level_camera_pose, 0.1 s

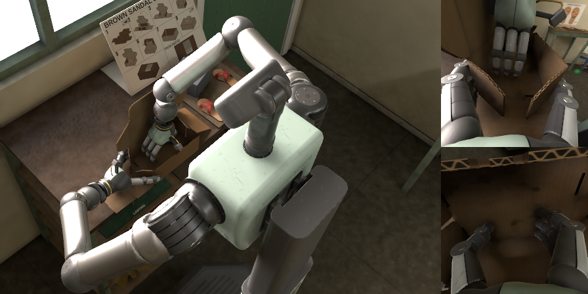R -91 1486 1040, -9 100 4, -69 -3 -73, 75, tips 0 -47 145, 23 46 147, 0 45 146, -23 45 147. L -146 1465 956, 67 18 72, 74 1 -68, 126, tips 0 81 142, 23 -74 146, 0 -74 146, -23 -74 147. Base. Camera 2348, 7 81 58, 100 -8 0
R477872510491600504431497427075t500500500i500500500m500500500r500500500 L464866489567518572574501432126t500500500i500500500m500500500r500500500 B500500500

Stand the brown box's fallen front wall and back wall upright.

R478874510491599506431498427074t500501500i500497500 L465867490567517573574501432122t500489505i500505502m500507502r500509503
